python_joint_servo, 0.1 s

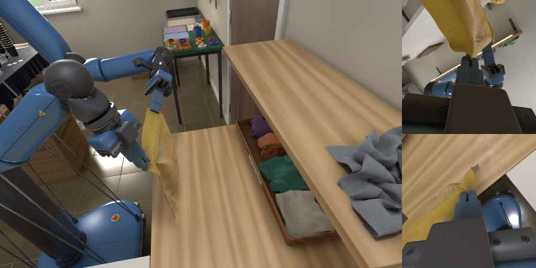R joints 0 0 125 -3 -106 31, 470 -227 297, 32 -5 -94, -52 -85 -14, 2. L joints -3 16 80 70 -100 47, 494 -13 300, -19 -92 -35, 64 -39 66, 2. Torso joints 836. Base. Camera 590 -596 668, 5 76 -65, 99 -13 -8
right.servo_j([0.005, -0.004, 2.181, -0.046, -1.845, 0.545])
right.gripper.move(0.002)
left.servo_j([-0.055, 0.283, 1.393, 1.220, -1.745, 0.827])
left.gripper.move(0.002)
torso.move(0.836)
base.move(0.000, 0.000, 0.000)

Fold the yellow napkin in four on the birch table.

right.servo_j([0.006, -0.021, 2.260, -0.050, -1.882, 0.553])
right.gripper.move(0.004)
left.servo_j([-0.036, 0.243, 1.445, 1.330, -1.730, 0.956])
left.gripper.move(0.000)
